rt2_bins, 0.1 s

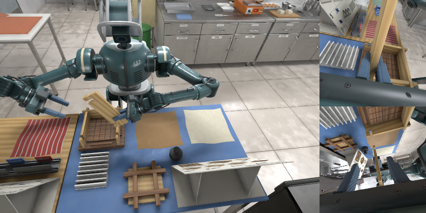R 390 -260 297, 0 75 -66, -100 0 1, 60. L 390 -52 226, -2 -89 -45, -100 2 0, 12. Base. Camera 940 58 862, -68 12 -72, 13 99 4

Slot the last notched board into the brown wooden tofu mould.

0 128 116 123 105 127 128 117 128 124 125 152 127 129 255 128 128 128
